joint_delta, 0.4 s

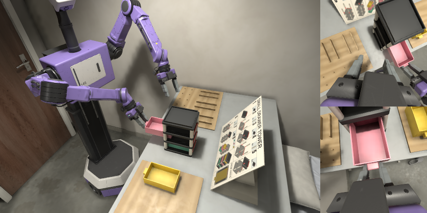R joints 108 14 56 111 -107 -65 117, 491 21 104, 55 14 -83, 25 -97 0, 31. L joints 155 16 11 113 -24 -23 11, 559 199 238, 45 -16 -88, -34 -94 0, 60. Torso joints 768. Base. Camera 1047 -519 821, -50 61 -62, 81 59 -7

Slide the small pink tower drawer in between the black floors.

R455450517301558572329469 L502502501500501497500500 T499 B500500500
